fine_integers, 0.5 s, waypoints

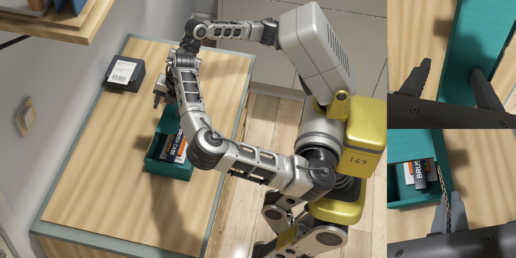R 539 -135 166, 22 58 -79, 96 0 27, 2. L 511 23 238, 26 0 -96, -96 -1 -26, 59. Base. Camera 146 1031 1452, 17 -61 -78, -96 -27 0
53941,-13510,16620,-18683,-20319,-8827,219,51147,2273,23836,-20912,20682,-2803,5924,0,0,0

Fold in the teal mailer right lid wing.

53960,-13505,16693,-18705,-20256,-8791,138,53320,2338,19394,-20894,20695,-2758,5952,6,2,0
